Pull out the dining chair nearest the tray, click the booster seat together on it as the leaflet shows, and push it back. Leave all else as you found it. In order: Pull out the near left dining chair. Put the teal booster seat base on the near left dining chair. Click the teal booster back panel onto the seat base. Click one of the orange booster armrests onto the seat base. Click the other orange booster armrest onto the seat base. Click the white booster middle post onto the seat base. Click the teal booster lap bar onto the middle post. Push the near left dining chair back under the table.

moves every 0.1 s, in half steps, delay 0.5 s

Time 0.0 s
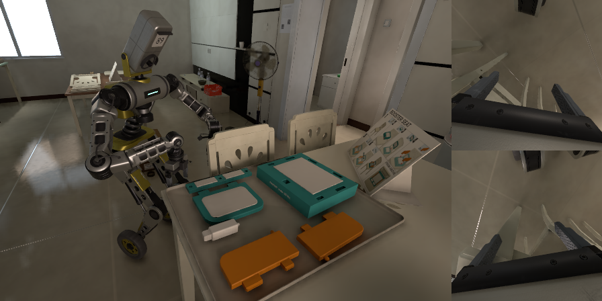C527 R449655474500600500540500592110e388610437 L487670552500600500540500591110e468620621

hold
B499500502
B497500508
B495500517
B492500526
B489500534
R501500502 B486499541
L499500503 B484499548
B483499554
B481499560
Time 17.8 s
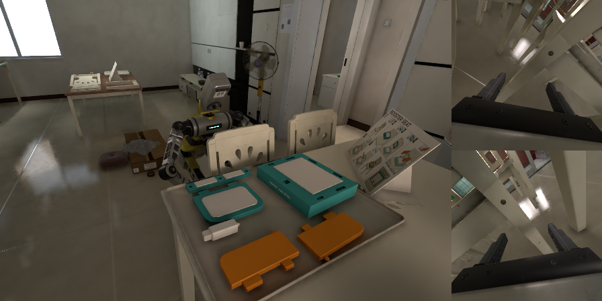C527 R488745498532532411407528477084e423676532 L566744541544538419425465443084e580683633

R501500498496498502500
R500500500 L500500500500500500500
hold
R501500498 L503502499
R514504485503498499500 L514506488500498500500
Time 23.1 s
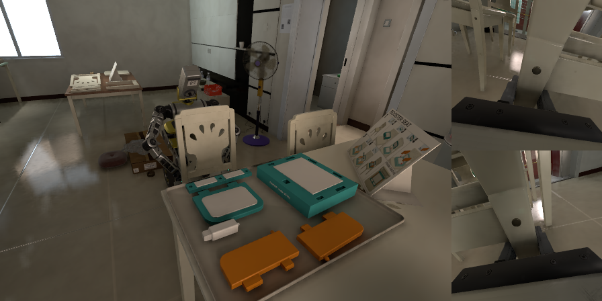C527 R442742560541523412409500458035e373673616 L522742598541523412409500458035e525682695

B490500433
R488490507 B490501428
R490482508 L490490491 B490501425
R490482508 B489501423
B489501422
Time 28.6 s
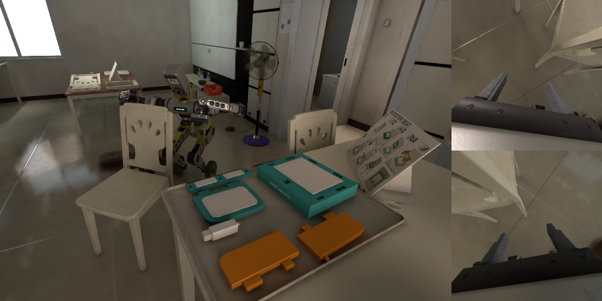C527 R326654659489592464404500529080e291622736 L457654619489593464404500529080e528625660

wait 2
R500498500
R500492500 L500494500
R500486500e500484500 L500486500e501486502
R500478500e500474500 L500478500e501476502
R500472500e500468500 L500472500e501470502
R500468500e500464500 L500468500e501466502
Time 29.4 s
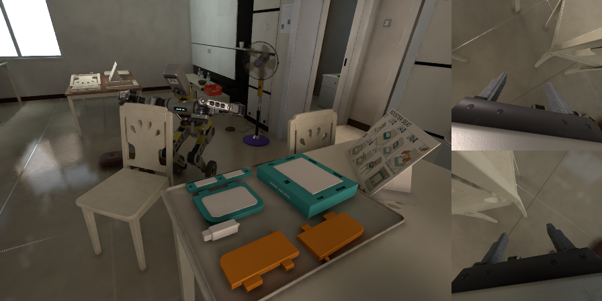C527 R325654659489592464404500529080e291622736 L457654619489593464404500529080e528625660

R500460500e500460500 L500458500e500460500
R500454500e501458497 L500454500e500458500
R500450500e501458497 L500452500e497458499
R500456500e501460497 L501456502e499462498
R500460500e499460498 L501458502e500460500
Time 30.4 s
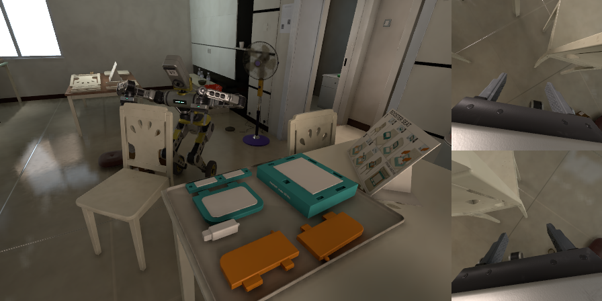C527 R325636658489592464404500529080e292606735 L457636619489593464404500529080e528609660

R500460500e500458500 L500460500e500458500
R500458500e500458500 L500458500e500456500
R500456500e500456500 L500454500e500456500
R500458500e500456500 L500456500e500456500
R500456500e500456500 L500458500e500456500
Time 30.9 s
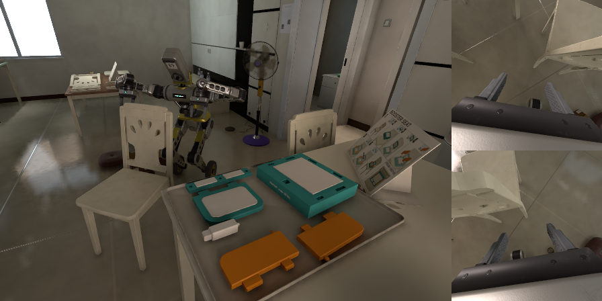C527 R325624658489592464404500529080e292594735 L457624619489593464404500529080e528598660

R500454500e500456500 L500456500e500456500
R500458500e500456500 L500456500e500456500
R500458500e500456500 L500456500e500456500
R500456500e500456500 L500456500e500456500
R500454500e500456500 L500456500e500456500
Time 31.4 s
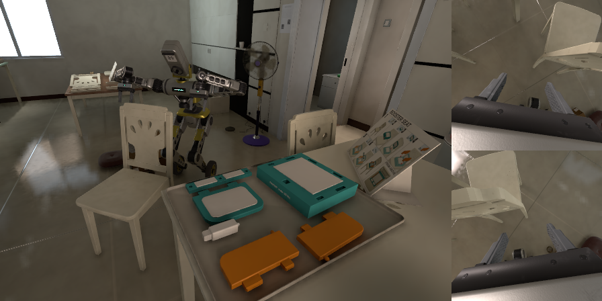C527 R325613658489592464404500529080e292583735 L457613619489593464404500529080e528586660

R500454500e500456500 L500456500e500456500
R500456500e500456500 L500456500e500456500
R500458500e500456500 L500456500e500456500
R500458500e500456500 L500458500e500456500
R500456500e500456500 L500456500e500456500
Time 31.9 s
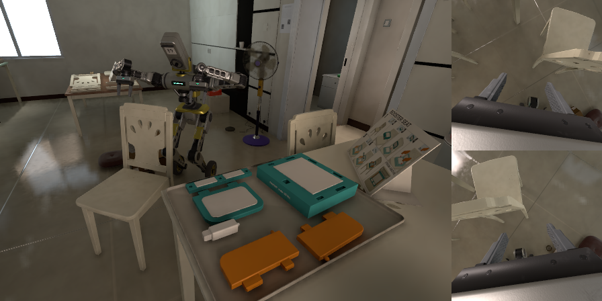C527 R325600658489592464404500529080e292570735 L457600619489593464404500529080e528574660

R500456500e500456500 L500456500e500456500
R500456500e500456500 L500456500e500456500
R500456500e500456500 L500456500e500456500
R500456500e500456500 L500456500e500456500
R500456500e500456500 L500456500e500456500
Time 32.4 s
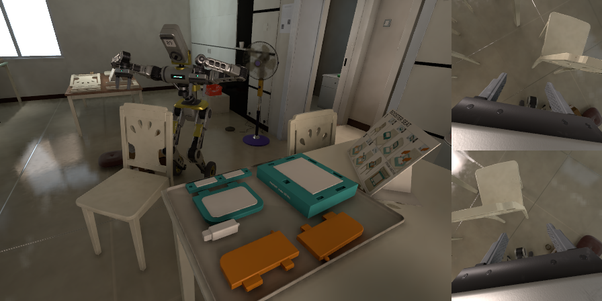C527 R325588658489592464404500529080e292558735 L457588619489593464404500529080e528561660

R500456500e500456500 L500456500e500456500
R500460500e500458500 L500460500e501458502
R500466500e500462500 L500466500e501462502
R500472500e499466503 L500472500e503466501
R500480500e498474501 L500480500e503474501
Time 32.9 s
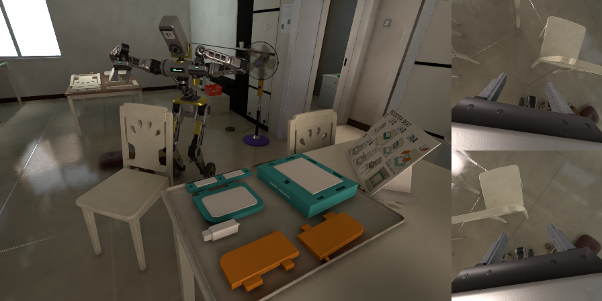C527 R325576658489592464404500529080e292546735 L457576619489593464404500529080e528549660

R500488500e500486500 L500488500e500486500
L499494498e500496500
hold
hold
hold
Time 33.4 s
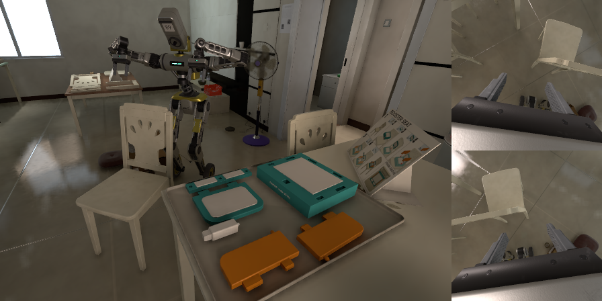C527 R325567658489592464404500529080e292535736 L457567619489593464404500529080e528538660

B500500501
B501500506
B502500512
B504500520
B505500527
L502500499 B506500534
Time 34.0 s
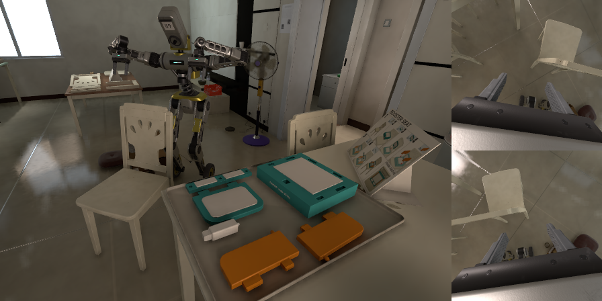C527 R325566658489592464404500529080e291533736 L457566619489593464404500529080e528536660

R502498499 L502500501 B507500540
B509500546
R502500498 B510501552
B510501557
B511501562
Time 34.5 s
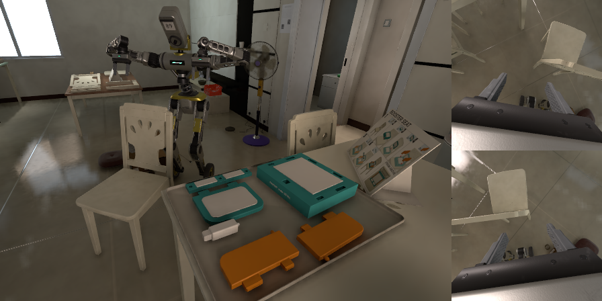C527 R330566650491592463402500522080e291533727 L464566620492593463403500522080e532536665

L500500502500498500500 B512501567
L500500500 B513501571
B513501574
B514501577
B515501580
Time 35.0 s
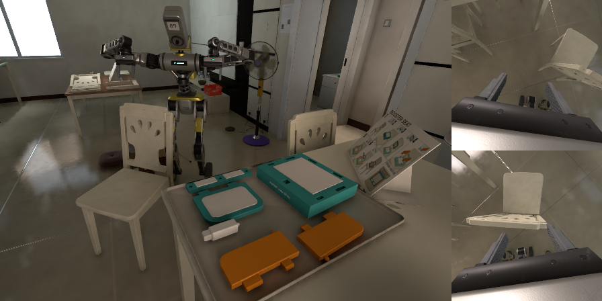C527 R347566629499592462400500503080e294533698 L485566626499593462400500503080e542537682

L502500500 B515501582
B515501583
B515501583
B515501583
B515501582
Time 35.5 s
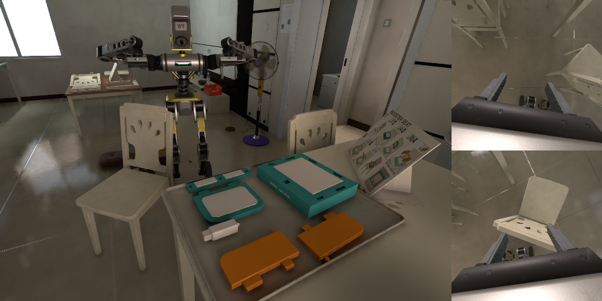C527 R378566605509592463403500475080e307533658 L511565641510593464403500474080e550537710

B514501581
B514501580
B514501578
B514501574
B513501570
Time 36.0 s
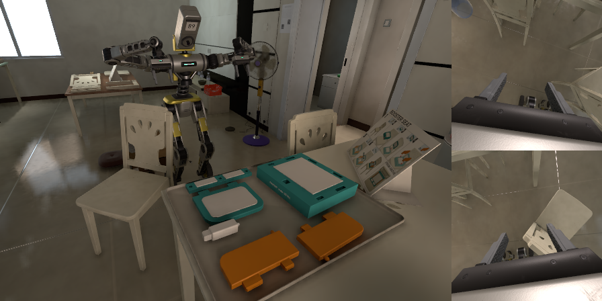C527 R419566590520593468416500446080e335533618 L535566666521593469416500445080e550537743

B512501567
B511501563
B510500557
L499500498 B509500551
B508500546
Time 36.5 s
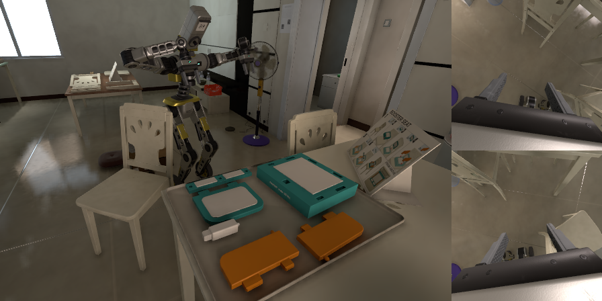C527 R460566588529593475436500423080e372533590 L549566694529593476436500423080e540537774

B508500540
L502500499 B506500533
R499500498 B505500526
B504500520
B502500513
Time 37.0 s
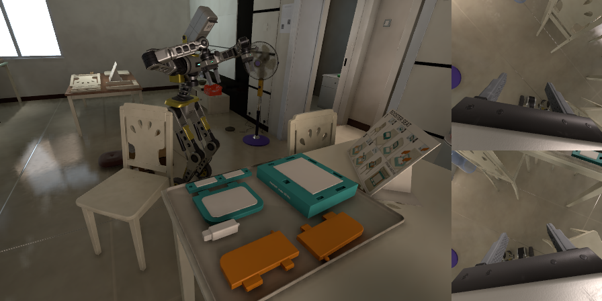C527 R490566595534592482454500411080e405533577 L553565718534593483454500411080e526537794

R497500499 L499500498500502500500 B501500506
B502500499
B506500492
B510500486
B515500480
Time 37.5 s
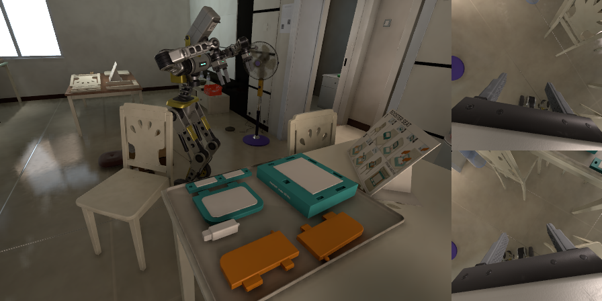C527 R504566600535592486464500407080e423533573 L553566729535593487464500407080e518536803

L502500499 B520500473
B525499467
B530499462
L501500497 B534499456
B537499451
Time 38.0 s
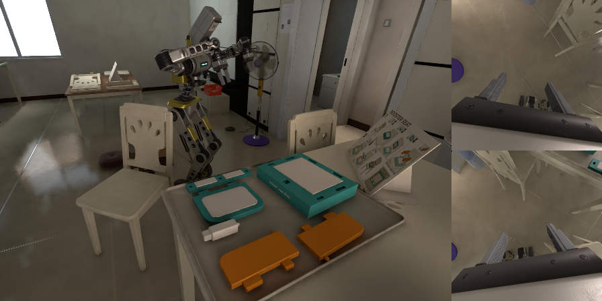C527 R504566598535592485462500408080e424534572 L557565725535593485461500408080e521536801

R499500498 B540498446
L499500498 B544497441
B548497436
R502502499501502502500 B551497432
B553497429
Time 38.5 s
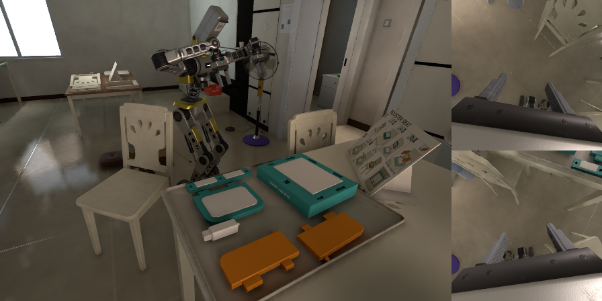C527 R502566582533592480449500414080e420534569 L573565700532593481448500414080e547536782

R499500499 B556496426
B558496423
L500500497 B559495421
B561495419
B562495417
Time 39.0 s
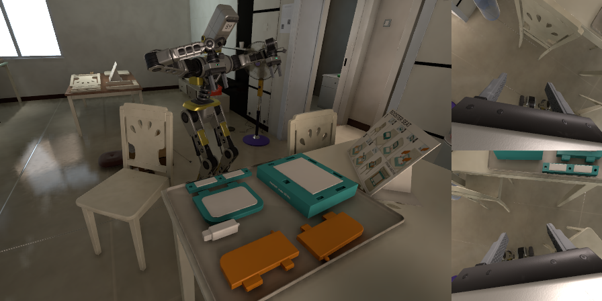C527 R495566558526593473429500429080e412533565 L592566655527593473429500429080e585536743

B563495416
B563495416
B563495416
B562495416
B561496417
